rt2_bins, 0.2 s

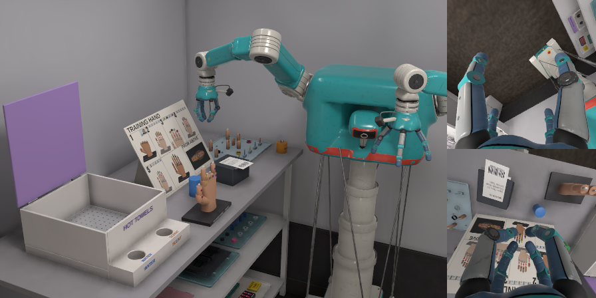R 190 -562 281, 1 -1 -100, 76 -65 1, 22, tips 0 -17 123, 18 0 123, 0 18 123, -18 0 123. L 489 147 350, 0 0 -100, 0 -100 0, 126, tips 0 73 123, 73 0 123, 0 -73 123, -73 0 123. Base. Camera 2021 205 921, -87 -33 -36, -36 93 0

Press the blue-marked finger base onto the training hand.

0 91 115 133 128 127 124 211 128 128 128 128 128 128 128 128 128 128 128 128 128 128 128 128 128 128 0 128 128 128 128 128 128 128 128 128 128 128 128 128 128 128
